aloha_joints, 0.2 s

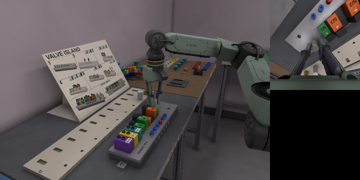R joints 83 106 -72 113 -68 100 -104, 610 -164 71, 0 0 -100, 66 75 0, 21. Torso joints 576. Base. Camera 333 535 425, 43 -82 -38, -89 -46 -2
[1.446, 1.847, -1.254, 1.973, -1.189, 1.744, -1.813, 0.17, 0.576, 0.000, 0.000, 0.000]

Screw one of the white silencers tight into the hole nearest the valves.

[1.464, 1.897, -1.284, 1.975, -1.158, 1.693, -1.453, 0.10, 0.576, 0.000, 0.000, 0.000]
